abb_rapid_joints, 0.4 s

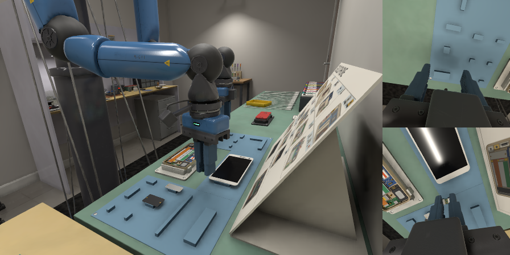R joints -14 9 75 0 -85 -61, 477 -116 53, 0 0 -100, 97 -26 0, 13. L joints 4 -8 98 0 -90 -4, 379 236 67, 0 0 -100, 0 -100 0, 59. Torso joints 831. Base. Camera 666 -489 282, -49 82 -30, 86 50 -4
T_ROB_R: MoveAbsJ [-14.2,9.5,75.5,-0.2,-84.9,-60.7], vmax, fine, tool0;
T_ROB_R: g_MoveTo 13.4;
T_ROB_L: MoveAbsJ [4.1,-8.5,98.2,0.2,-89.8,-4.1], vmax, fine, tool0;
T_ROB_L: g_MoveTo 59.4;
Set_torso [831.1];
Set_base [0.0,0.0,0.0];

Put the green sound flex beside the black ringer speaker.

T_ROB_R: MoveAbsJ [-20.7,3.9,82.5,-0.3,-86.5,-17.5], vmax, fine, tool0;
T_ROB_R: g_MoveTo 10.0;
T_ROB_L: MoveAbsJ [4.1,-8.5,98.2,0.2,-89.7,-4.1], vmax, fine, tool0;
Set_base [0.0,-0.1,0.0];
